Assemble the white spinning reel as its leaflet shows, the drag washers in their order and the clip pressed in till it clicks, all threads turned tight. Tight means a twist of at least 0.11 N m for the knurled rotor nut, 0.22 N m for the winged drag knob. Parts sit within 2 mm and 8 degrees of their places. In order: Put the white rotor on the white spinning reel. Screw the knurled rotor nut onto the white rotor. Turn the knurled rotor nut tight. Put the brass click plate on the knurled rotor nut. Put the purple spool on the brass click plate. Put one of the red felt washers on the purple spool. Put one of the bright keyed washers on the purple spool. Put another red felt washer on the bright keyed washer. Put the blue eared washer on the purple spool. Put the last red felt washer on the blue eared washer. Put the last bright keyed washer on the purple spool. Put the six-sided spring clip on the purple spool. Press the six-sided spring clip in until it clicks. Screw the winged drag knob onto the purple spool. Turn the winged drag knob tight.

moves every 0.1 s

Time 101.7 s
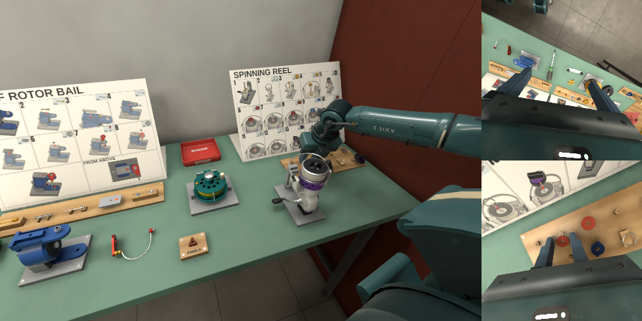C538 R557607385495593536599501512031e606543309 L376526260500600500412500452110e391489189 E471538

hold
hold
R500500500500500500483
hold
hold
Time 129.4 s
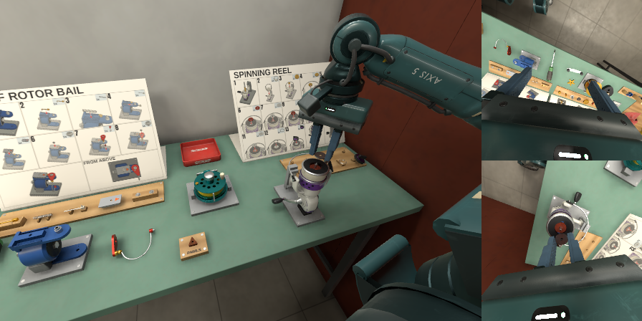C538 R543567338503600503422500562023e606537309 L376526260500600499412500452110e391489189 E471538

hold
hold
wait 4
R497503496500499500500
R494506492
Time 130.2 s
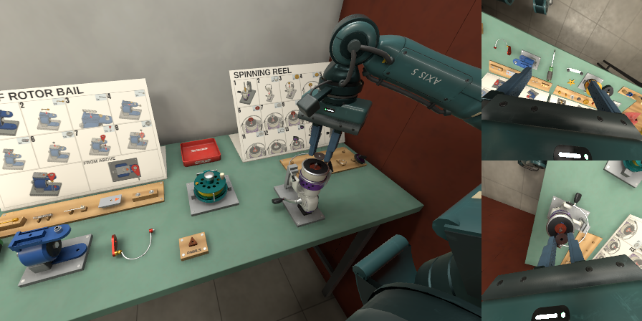C538 R542567338502600503421500562023e606537309 L376526260500600500412500452110e391489189 E471538

R496507494
R498506498
R500505500
R500504500
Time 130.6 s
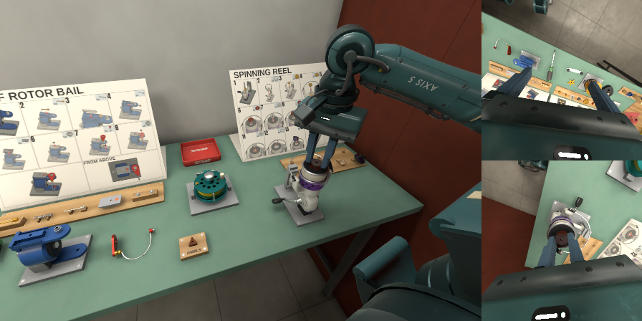C538 R541570336502600503421500561023e606538309 L376526260500600500412500452110e391489189 E471538

R500504500
R500504500
hold
hold
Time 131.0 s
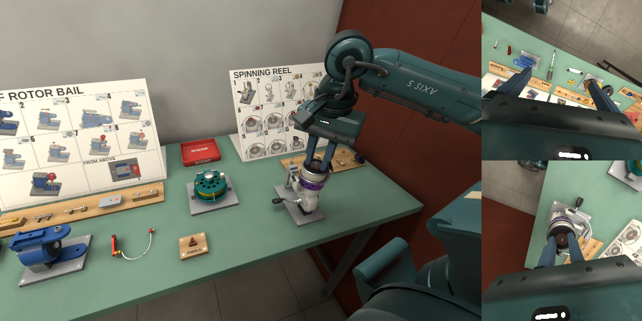C538 R541572336502600503421500561023e607538308 L376526260500600500412500452110e391489189 E471538

hold
R500500500499500500510
R500500500499500500508
hold
hold
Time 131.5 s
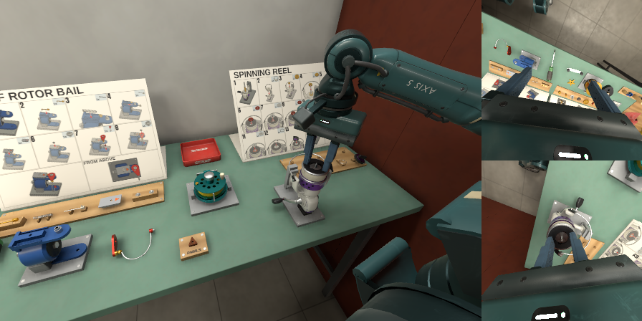C538 R541572336502600502421501561031e607538308 L376526260500600500412500452110e391489189 E471538

R501495502501501500500
R504485504501505501500
R512484512500515501500
R525491526500529501500
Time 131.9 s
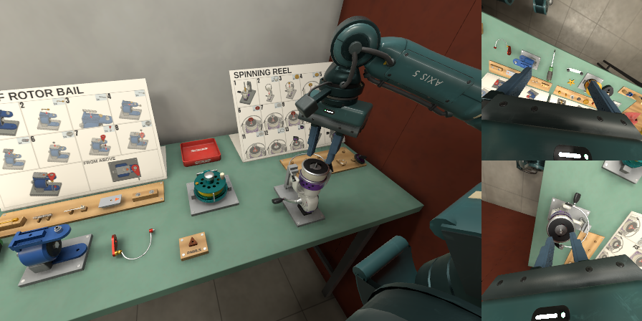C538 R544567339502600502428500570031e607537308 L376526260500600500412500452110e391489189 E471538

R533500534500538501500
R534505535500541501500
R533511534501542501500
R531519532501542501500
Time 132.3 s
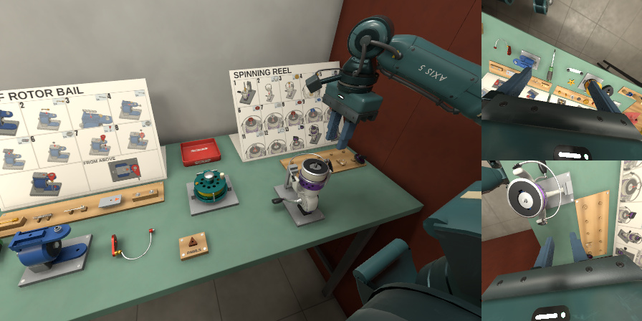C538 R559569353501600501481499598031e610539305 L376526260500600500412500452110e391489189 E471538

R529526530500542500500
R528531528500542500500
R526534527501541500500
R526535527501541500500
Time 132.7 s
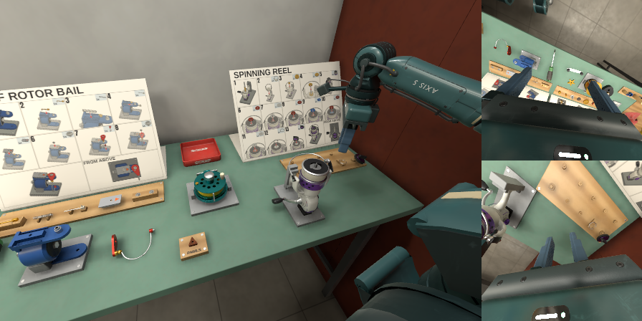C538 R571582366501600500543499590031e610540304 L376526260500600500412500452110e391489189 E471538

R526536528500542501500
R526536527500542501500
R523532524501537500500
R519526520501530500500
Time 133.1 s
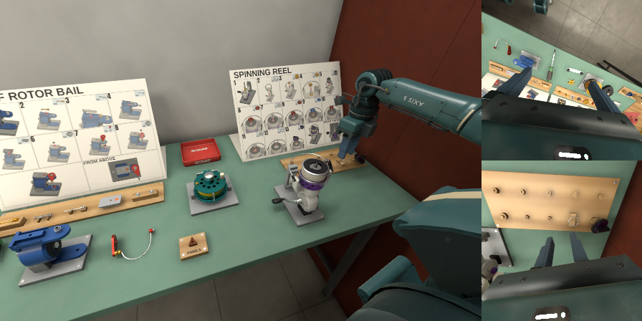C538 R583596377500600500587500549031e608542307 L376526260500600500412500452110e391489189 E471538

R513518514500521500500e494499508 Le500500500
R506510507500511500500
R502503504501504499500
hold
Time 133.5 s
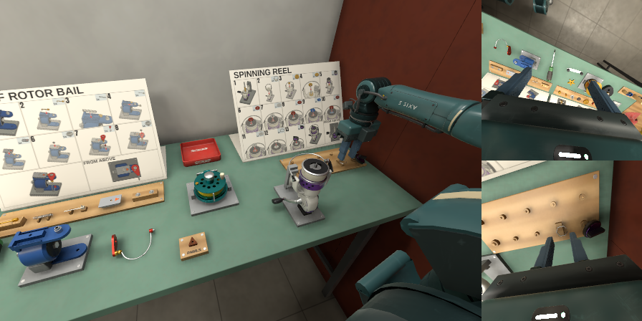C538 R586602381500600500596500529031e606542309 L376526260500600500412500452110e391489189 E471538

R500500500500500500500
hold
hold
hold
R500506502
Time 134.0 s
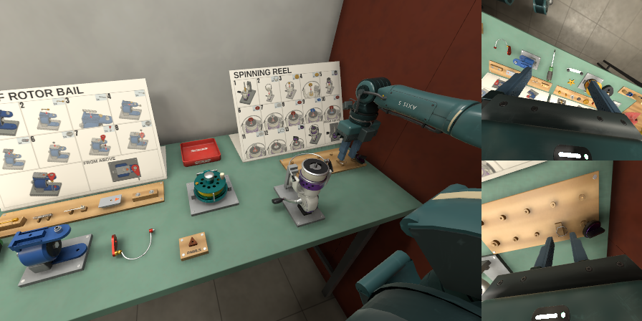C538 R586602381500600500596500529031e606542309 L376526260500600500412500452110e391489189 E471538

R499512503
R499514503
R499512502
R500507501
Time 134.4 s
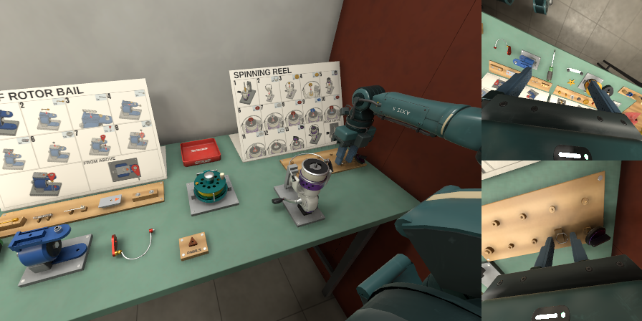C538 R586607382500600500596500529031e605543311 L376526260500600500412500452110e391489189 E471538

hold
hold
R499500500500500500489
hold
R500500500
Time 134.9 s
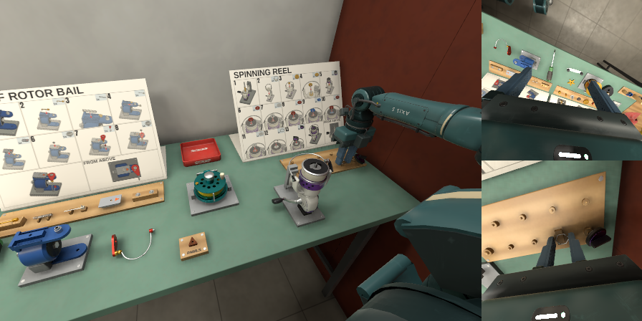C538 R586608382500600500596500529024e605543311 L376526260500600500412500452110e391489189 E471538

hold
hold
hold
R498489497500497500500
R494478493500491500500
